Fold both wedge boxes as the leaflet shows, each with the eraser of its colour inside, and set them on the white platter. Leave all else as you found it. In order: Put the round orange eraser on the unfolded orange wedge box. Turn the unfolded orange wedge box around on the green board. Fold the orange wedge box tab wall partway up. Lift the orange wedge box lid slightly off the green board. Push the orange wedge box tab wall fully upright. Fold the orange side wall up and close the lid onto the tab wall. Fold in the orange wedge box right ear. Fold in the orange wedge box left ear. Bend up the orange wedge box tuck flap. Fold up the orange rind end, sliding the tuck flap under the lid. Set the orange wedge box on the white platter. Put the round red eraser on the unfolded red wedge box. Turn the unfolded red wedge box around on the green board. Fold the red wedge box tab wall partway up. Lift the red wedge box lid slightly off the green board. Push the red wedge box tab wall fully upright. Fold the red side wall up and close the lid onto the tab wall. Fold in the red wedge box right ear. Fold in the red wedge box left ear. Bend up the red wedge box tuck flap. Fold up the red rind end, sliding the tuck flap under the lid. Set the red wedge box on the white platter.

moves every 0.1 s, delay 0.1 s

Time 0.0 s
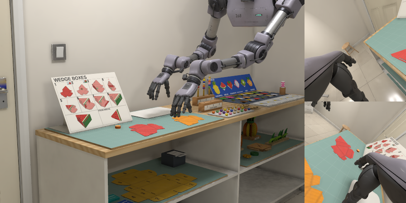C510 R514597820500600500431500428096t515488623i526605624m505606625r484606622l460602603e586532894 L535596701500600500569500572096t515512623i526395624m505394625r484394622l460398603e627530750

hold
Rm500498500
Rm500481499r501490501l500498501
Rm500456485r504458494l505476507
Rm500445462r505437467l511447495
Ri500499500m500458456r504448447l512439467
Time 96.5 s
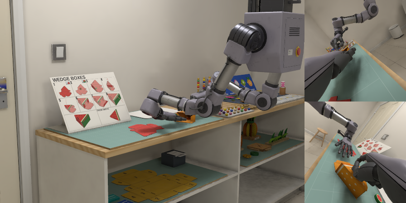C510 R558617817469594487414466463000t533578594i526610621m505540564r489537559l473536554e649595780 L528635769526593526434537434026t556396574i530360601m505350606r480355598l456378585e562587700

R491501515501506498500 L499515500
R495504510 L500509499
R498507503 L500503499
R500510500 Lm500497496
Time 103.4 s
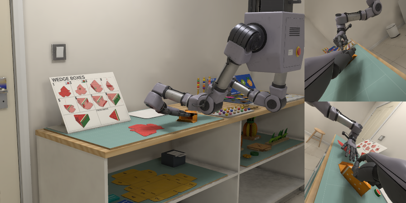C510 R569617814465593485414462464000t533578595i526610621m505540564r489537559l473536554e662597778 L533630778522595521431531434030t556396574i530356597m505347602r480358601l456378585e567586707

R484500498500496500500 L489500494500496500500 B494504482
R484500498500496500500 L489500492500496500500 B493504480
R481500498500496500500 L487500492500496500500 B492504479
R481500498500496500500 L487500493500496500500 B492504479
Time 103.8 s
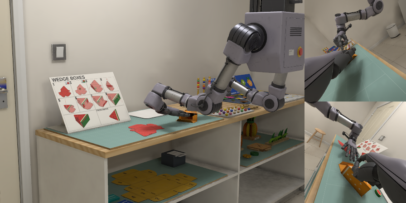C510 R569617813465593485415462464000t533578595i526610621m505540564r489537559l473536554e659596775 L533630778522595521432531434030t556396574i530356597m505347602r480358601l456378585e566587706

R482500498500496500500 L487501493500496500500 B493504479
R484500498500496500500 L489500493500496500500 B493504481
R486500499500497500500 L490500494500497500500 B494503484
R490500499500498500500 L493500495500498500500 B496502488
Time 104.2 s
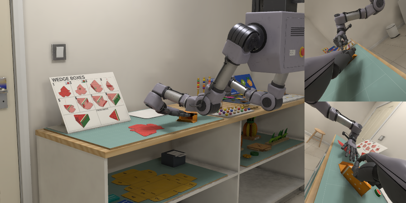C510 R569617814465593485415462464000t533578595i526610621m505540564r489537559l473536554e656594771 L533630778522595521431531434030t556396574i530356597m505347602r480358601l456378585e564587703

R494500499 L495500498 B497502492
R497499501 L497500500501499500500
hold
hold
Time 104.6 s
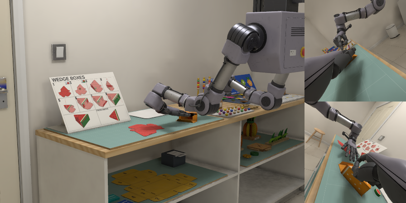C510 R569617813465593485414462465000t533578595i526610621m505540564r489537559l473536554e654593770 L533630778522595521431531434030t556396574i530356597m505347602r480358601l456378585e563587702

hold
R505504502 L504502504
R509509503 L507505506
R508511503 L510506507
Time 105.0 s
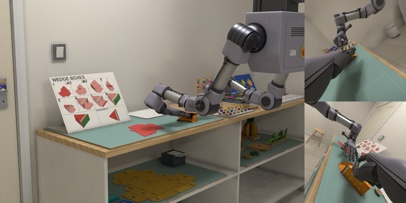C510 R569617814465593485414462465000t533578595i526610621m505540564r489537559l473536554e655593770 L533630778522595522431531434030t556396574i530356597m505347602r480358601l456378585e564587702

R503509501 L509506508
R500509500 L507506509502500498500
R500509500 L506507509504500496500
R500507500 L506510509504500495500
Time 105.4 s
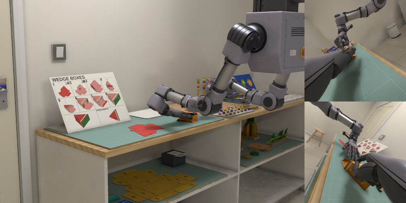C510 R571621814465592485415462465000t533578595i527611621m505540564r489537559l473536554e657594770 L537633782524595523432533435030t556396574i530356597m505347602r480358601l456378585e566587705

L505514508504500496500
L505514509
Ri499495502 L505511509502500499500
R500503499501500498500 L506506510501500499500
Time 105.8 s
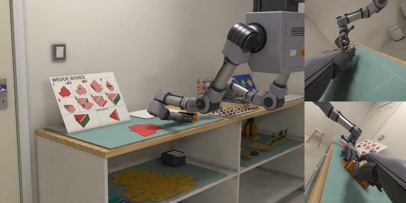C510 R571622815464592485415461465000t533578595i527614620m505540564r489537559l473536554e658594771 L539638786529592527434540437030t556396574i530356597m505347602r480358601l456378585e564585707

R499503498i499494503 L506503509
R498504496502501500500i499493503 L504501506l500501501
R497504493504502502500i499492503
R497505490505502504500i499492503 L499501498
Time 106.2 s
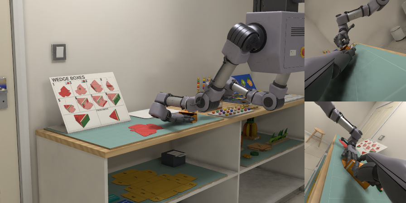C510 R571622815463592486415460465000t533578595i527613620m505540564r489537559l473536554e658594770 L542639790530591528434541437030t556396574i530357597m505347602r480358601l456378585e565584710

R497506490505503504500i499492503 L499501497500500500500l500500501
R497508490504503503500i499492503 L499501497501500499500
R497508490504503503500i499491503 L500502497l500500501
R497509491505502503500 Ll500499499
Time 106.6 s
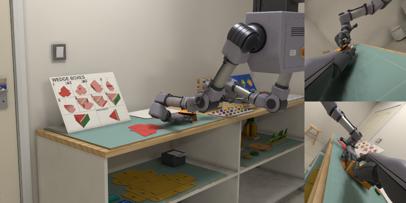C510 R569622812455589492417455466000t533578595i527613620m505540564r489537559l473536554e660596764 L541640789530591529434542438030t556396574i530357597m505347602r480358601l456379586e564584709

R498509492505502503500i499490504 L499501497500500499500
Ri499489504 L497500495500500500500
R500506498502501498500 L494499492499500501500l500499499
Ri499487505 L492498490499500502500
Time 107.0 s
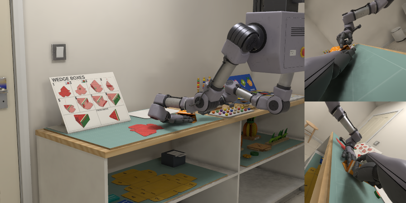C510 R568624809449586497419451466000t533578595i527614620m505540564r489537559l473536554e662597759 L541640788531590530435543438029t556396574i530357597m505347602r480358601l456378586e563584708

Ri499486505 L492497489498500502500
Ri498485505 L493498489
L493500490498500501500
L495503492
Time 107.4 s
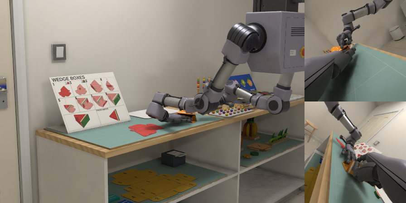C510 R568623809449586498419452466000t533578595i527614620m505540564r489537559l473536554e661597758 L537639783529592528434540437030t556396574i530357597m505347602r480358601l456377585e562585705

Ri498484505 L497505494499500501500
Ri498483505 L499508496499500501500r500497496
R502506499501501498500 L499508498r500497496
R500509496503502501500i498482505 L500506499r500498496
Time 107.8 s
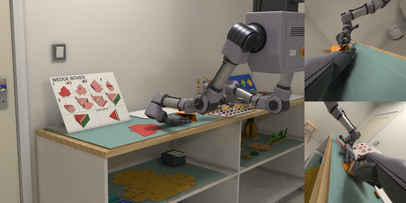C510 R568623809449586498419451466000t533578595i527613620m505540564r489537559l473536554e661597758 L536641781527592526433538436030t556396574i530356596m505346602r480356599l456377585e562585704

R499512492505503503500 Lr500499497
R499515490506504504500 L501504498r500500497
R499516491506505504500i498482505 Li500502502m500502502r500503501
R499516492506505504500 Lm500503503r500502499
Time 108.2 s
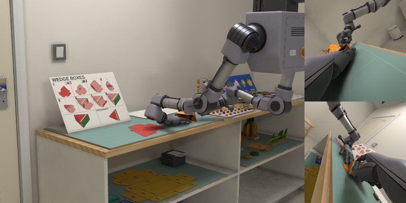C510 R566625807443582503422447467000t533578595i527613620m505540564r489537559l473536554e663597754 L535642781528592527433539437031t556396574i531355594m505345600r480354596l456377585e561585705

R500516493506505504500i498480506 Li500503504r500501498
R501515495505505503500 Li499504505m500503504r500500499
R501515497505505503500i498478506
Lm500504505r500500502l500501500
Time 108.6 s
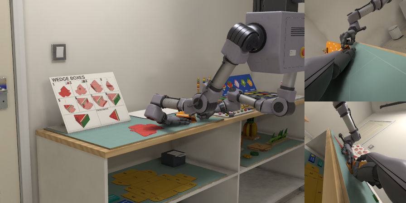C510 R565628804435575513425441469000t533578595i527615619m505540564r489537559l473536554e665598746 L535642781528592527433539436031t556396574i531355594m505345599r480355594l456377585e562585705

R504509501i498477507 Li499505505m500505505r500501504
R504507503 Li499505506
Ri498476507 Li499506506m500505506r500501502
Lr500501502
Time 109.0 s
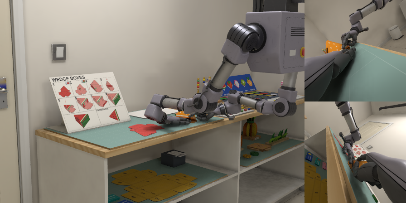C510 R564629803434574515426440468000t533578595i527616619m505540564r489537559l473536554e665598745 L535641781528592527433539436030t556396574i530356595m505346600r480355596l456378585e562585705

R504506504500500497500i497474507 Li499506506m500505506l500500501
R505502505498498494500
R506498507497497492500i497473507 Li499506506
R506495508496497491500 Li499506507m500505506
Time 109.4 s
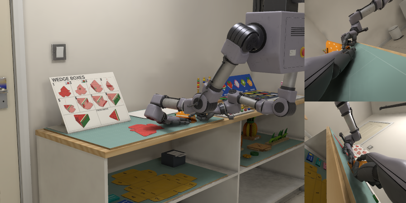C510 R564628804436576512425442468000t533578595i527614619m505540564r489537559l473536554e664598747 L535641781528592527433539437030t556396574i530357596m505346601r480355597l456378585e561585705

R505491506496497491500i497473507
R502480501497497492500i497472507 Li499506507m500505506
R501475499497497492500 L501502499i499505506m500504504
R502480505496497492500i498483503 L501497498r500501501
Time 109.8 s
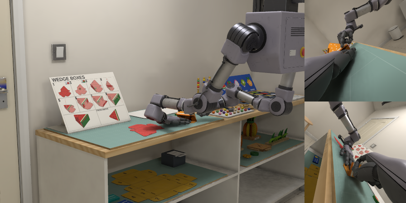C510 R565623805442581506422447467000t533578595i526602624m505540564r489537559l473536554e661597750 L535641781528592527433539437029t556396574i530357597m505346602r480355597l456378586e561585704

R504487515495497492500i499494500 L501493499499500501500
R506487525493496491500i500502499 L501490500499500501500m500504503
R508484530492494489500i502518497 L501488500497500501500i500501501m500501500r500499499
R508484531492494489500i502521496 L501487501493501502500i500499498m500497497
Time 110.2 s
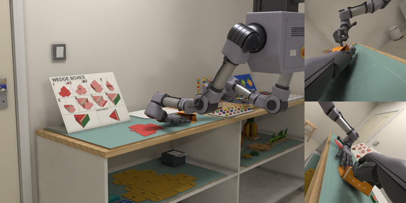C510 R567616810452588497418454467000t533578595i524587626m505540564r489537559l473536554e658596760 L536639781528592527433539436025t556396574i530361602m505350606r480356598l456378586e562586703

R506490526494495491500i502517496 L501486501489502504500i500496495
R503502515496497494500 L501484502487502505500
R502512506i500504498 L502483501486502506500i500497497m500499499
R501518501499500499500 L502484500487501505500
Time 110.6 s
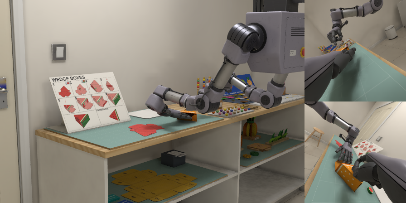C510 R570612820465593486415462464000t533578595i526608622m505540564r489537559l473536554e655592776 L536633781524596513430527433028t556396574i530358598m505347603r480355597l456378586e564585708

R501518500 L503489503490501504500
R500516499 L504496507494501502500
R499513500 L506502509
R500511500 L507505510
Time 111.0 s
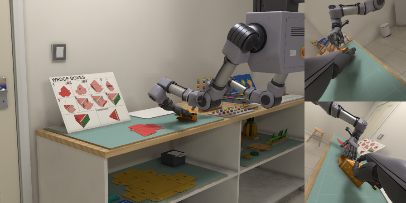C510 R570619820465593485414462464000t533578595i526610621m505540564r489537559l473536554e656592776 L537628781518598499428513431029t556396574i530357597m505347602r480355597l456378586e567582714

R500509500 L506505510
L506504511
L505503508
L502502504l500500499
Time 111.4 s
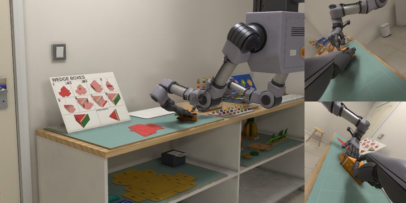C510 R570622820464592485415462464000t533578595i527614619m505540564r489537559l473536554e656592776 L539630786519598499428513432029t556396574i530357597m505347602r480355597l456378586e568581718

L499499499
Ri500496502 L496494494
L493491488
Ri499495503 L491490484502500501500
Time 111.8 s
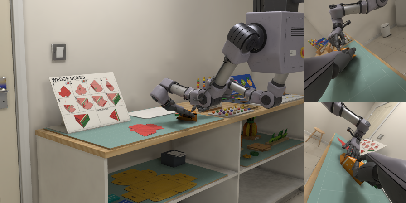C510 R570622820464592485415461464000t533578595i527614619m505540564r489537559l473536554e656592776 L539629786519598499428513432029t556396574i530357597m505347602r480355597l456378585e568581718

Ri499493503 L488491482505499501500
Ri499492503 L485492479509498501500
Ri499491503 L483497477512498500500l500500501
L486508478513499496500
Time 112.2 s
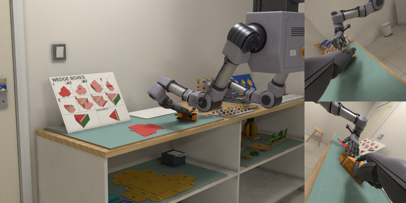C510 R570622820464592485415461464000t533578595i527614620m505540564r489537559l473536554e656592776 L534625779517598506429517432029t556396574i530357597m505347602r480355597l456378585e567585709

R501504499i499491503 L489518481512500493500
L492526486510500492500
Ri499491504 L496529493507499493500
Ri499490504 L501528501
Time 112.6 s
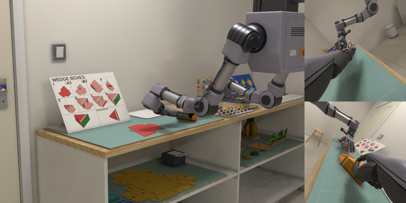C510 R570622820464592485415461465000t533578595i527612620m505540564r489537559l473536554e656592776 L530633772525594524432535436029t556396574i530357597m505347602r480355597l456378586e560588696

L505521507501500499500
L508512512
L508504514
Ri499489503 L507500513
